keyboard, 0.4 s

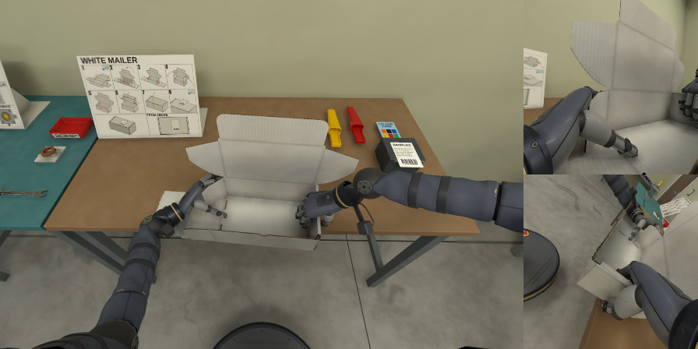R 151 645 319, 5 100 -1, -99 5 10, 24, tips 15 27 124, 21 67 126, 4 66 125, -12 67 121, -28 69 109. L -119 639 419, 88 42 22, -11 64 -76, 96, tips 31 14 122, 22 -107 124, 4 -106 125, -12 -107 122, -28 -105 102. Base. Head 0 52. Camera 1482, 0 79 62, 100 0 0

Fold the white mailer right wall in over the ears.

R> f1 w1 L> x1 index -1 -1 0
